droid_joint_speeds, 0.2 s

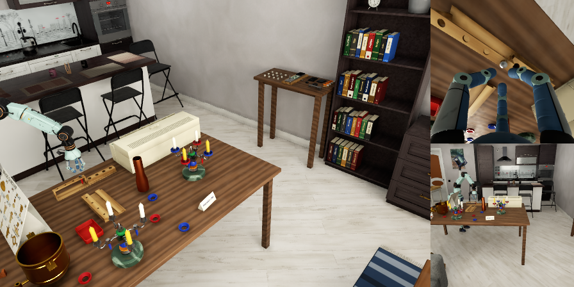R joints 32 38 82 6 51 -46, 468 -310 133, 0 -1 -100, 98 18 0, 26, tips 0 -21 146, 18 10 146, -18 10 146. Torso joints 236. Base. Camera 160 -2109 1230, 52 68 -52, 77 -64 -6

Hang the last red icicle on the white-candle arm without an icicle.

[0.00, 0.12, 0.04, 0.04, -0.18, -0.02, 0.80, 0.000, -0.009, 0.002, 0.009, 0.010, 0.005, -0.008, 0.007, 0.005, 0.000, 0.000, 0.000, 0.00]
